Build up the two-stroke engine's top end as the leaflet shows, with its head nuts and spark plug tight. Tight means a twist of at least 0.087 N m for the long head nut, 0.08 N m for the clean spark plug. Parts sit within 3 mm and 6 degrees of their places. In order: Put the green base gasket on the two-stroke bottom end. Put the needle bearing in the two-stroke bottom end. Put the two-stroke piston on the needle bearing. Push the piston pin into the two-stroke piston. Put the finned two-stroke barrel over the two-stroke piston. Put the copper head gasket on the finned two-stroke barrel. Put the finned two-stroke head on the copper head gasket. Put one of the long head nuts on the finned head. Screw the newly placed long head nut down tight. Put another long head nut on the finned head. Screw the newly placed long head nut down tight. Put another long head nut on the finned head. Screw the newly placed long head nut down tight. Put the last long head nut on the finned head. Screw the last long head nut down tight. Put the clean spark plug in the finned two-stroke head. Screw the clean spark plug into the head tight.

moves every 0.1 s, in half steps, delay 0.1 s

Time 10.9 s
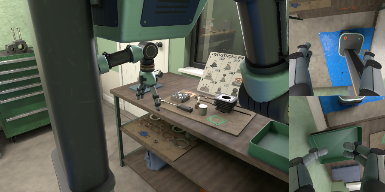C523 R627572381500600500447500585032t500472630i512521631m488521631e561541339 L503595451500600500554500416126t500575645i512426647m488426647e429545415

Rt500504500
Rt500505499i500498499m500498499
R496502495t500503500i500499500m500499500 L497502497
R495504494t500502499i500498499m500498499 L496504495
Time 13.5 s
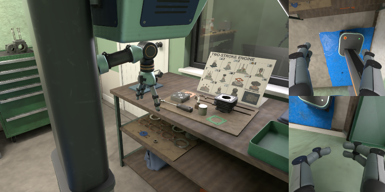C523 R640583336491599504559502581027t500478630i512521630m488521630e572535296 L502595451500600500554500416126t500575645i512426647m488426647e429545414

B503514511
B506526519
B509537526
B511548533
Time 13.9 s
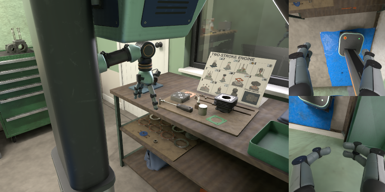C523 R639584347490599504555502583027t500478630i512521630m488521630e572535310 L497594457500600501557500418126t500575645i512426647m488426647e422545421

B512556538
B512561542
B512564545
L494500493 B513566547
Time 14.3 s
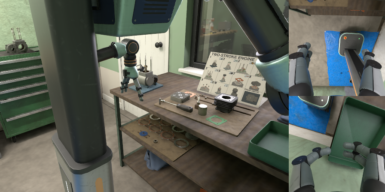C523 R630584391490599502545503589027t500478630i512521630m488521630e567535345 L476595483500600500566500425126t500575645i512426647m488426647e405544437

B513565546
B512564546
B511559542
R497500494 B511555539
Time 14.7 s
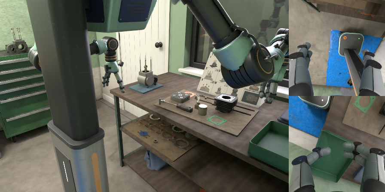C523 R613583436490599501533503594027t500478630i512521630m488521630e557535382 L448594506500600500576500435126t500575645i512426647m488426647e384544452

B510545532
B508536526
B506525518
B504514511
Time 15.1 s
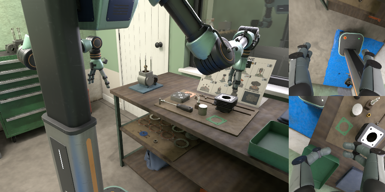C523 R598583465490600500524503597027t500478630i512521630m488521630e549535403 L428595521500600500581499442126t500575645i512426647m488426647e371544459

hold
hold
hold
hold
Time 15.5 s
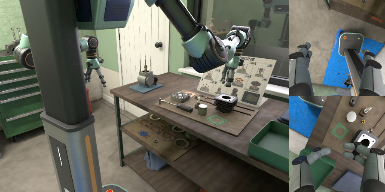C523 R597583468490599500523503597027t500478630i512521630m488521630e549535404 L426594522500600500582500443126t500575645i512426647m488426647e370544459

hold
hold
hold
hold
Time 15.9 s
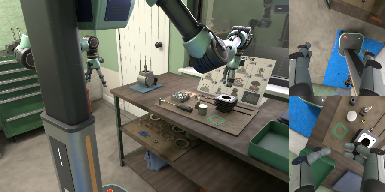C523 R597583468490599500523503597027t500478630i512521630m488521630e549535404 L426594522500600500582500443126t500575645i512426647m488426647e370544459

hold
R496500496500500500500 L498500498 E494500
E476499
E446498
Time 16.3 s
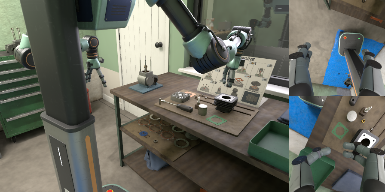C523 R597583468490599500523503597027t500478630i512521630m488521630e549535404 L426594522500600500582500443126t500575645i512426647m488426647e371544459

E413496
E383495
E361494
E351493
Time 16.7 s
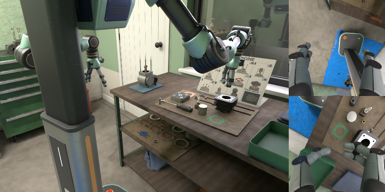C523 R597583468490599500522503597027t500478630i512521630m488521630e549535404 L426594522500600500582500442126t500575645i512426647m488426647e371544459

E352493
E364494
E387495
E420496
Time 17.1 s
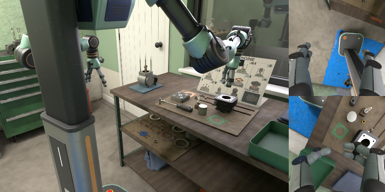C523 R597583468490599500522503597027t500478630i512521630m488521630e549535404 L426594522500600500582500442126t500575645i512426647m488426647e371544459

R498500495
hold
hold
hold
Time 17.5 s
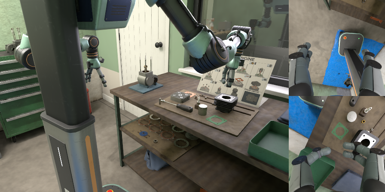C523 R597583468489599500522503597027t500478630i512521630m488521630e549535404 L426594522500600500582500442126t500575645i512426647m488426647e371544459

hold
hold
hold
R500522494497538497500
R500544494493576496500
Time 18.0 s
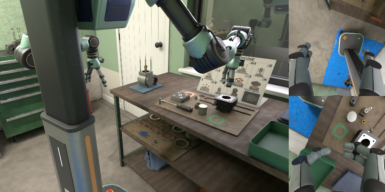C523 R597583468490599500525503597027t500478630i512521630m488521630e549535404 L426594522500600500582500442126t500575645i512426647m488426647e371544459

R498556493493598496500
R498556493494600494500
R499560491494604494500
R499558491494604494500
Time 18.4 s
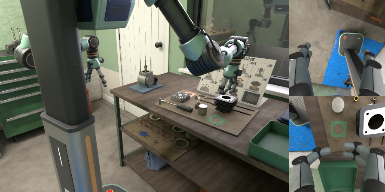C523 R597595468493600500582506557027t500478630i512521630m488521630e546538405 L426594522500600500582500443126t500575645i512426647m488426647e371544459

R501556492496604494500
R498560493496604494500
R498560493497602495500
R498562493497604495500
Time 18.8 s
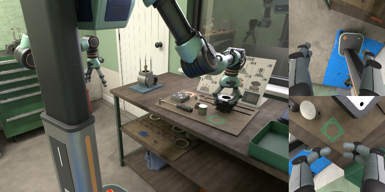C523 R598610467497600500597503476027t500478630i512521630m488521630e541541407 L426594522500600500582500442126t500575645i512426647m488426647e371544459

R501560492497598495500
R498556493499590496500
R497544495499570496500
R498528493499548496500
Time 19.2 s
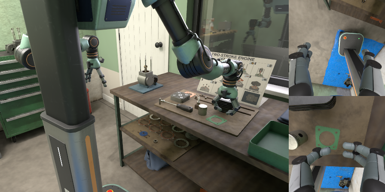C523 R598621466499600500564500423027t500478630i512521630m488521630e539542410 L426594522500600500582500442126t500575645i512426647m488426647e371544459

R497512495501522498500
R497504495
hold
hold
hold
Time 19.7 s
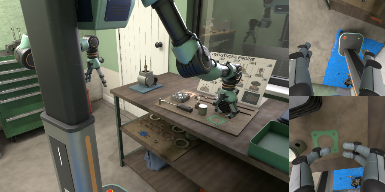C523 R598623466500600500557500418027t500478630i512521630m488521630e539542411 L426594522500600500582500442126t500575645i512426647m488426647e371544459

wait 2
R497498497501502498500
R496498499
hold
R499498497500500500500
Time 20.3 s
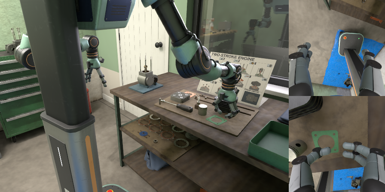C523 R598623466500600500556500417027t500478630i512521630m488521630e539542411 L426594522500600500582500442126t500575645i512426647m488426647e371544459

hold
R497502495
R493522496
R491540497
